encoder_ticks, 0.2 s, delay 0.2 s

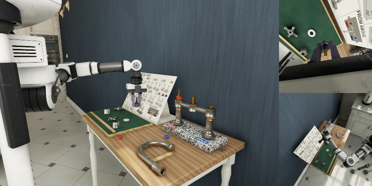R joints -46 98 85 100 81 94 77, 748 -42 112, -1 0 -100, 75 -66 -1, 26. Torso joints 536. Base. Camera -14 -577 372, 81 55 -20, 56 -83 -1
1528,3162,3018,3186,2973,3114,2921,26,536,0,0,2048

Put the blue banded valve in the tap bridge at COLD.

1656,3215,3004,3163,2918,3125,2615,0,536,0,0,2048
